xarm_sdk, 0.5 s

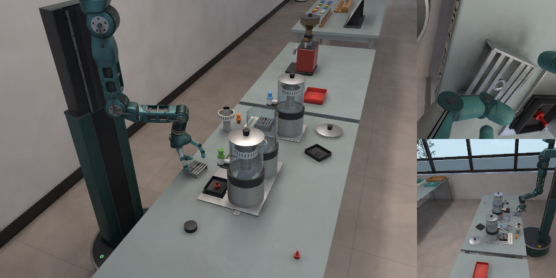R 293 155 43, 38 2 -93, 92 5 38, 86, tips 0 19 124, 59 34 153, -58 34 152. Base. Camera 1209 -819 1008, -54 65 -54, 79 61 -5
arm.set_servo_cartesian([293.2, 155.5, 43.2, 157.8, -0.1, 93.0])
arm.set_gripper_position(497)
arm.move_thumb(0.0, 19.2, 124.5)
arm.move_index(58.8, 33.9, 152.6)
arm.move_middle(-58.5, 33.8, 152.4)
base.move(0.0, 0.0, 0.0)

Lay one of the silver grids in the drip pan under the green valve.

arm.set_servo_cartesian([293.4, 155.8, 20.1, 157.8, -0.1, 93.0])
arm.set_gripper_position(492)
arm.move_thumb(0.0, 19.2, 125.5)
arm.move_index(58.5, 33.8, 152.6)
arm.move_middle(-57.9, 34.1, 152.5)
base.move(0.3, 0.0, 0.0)
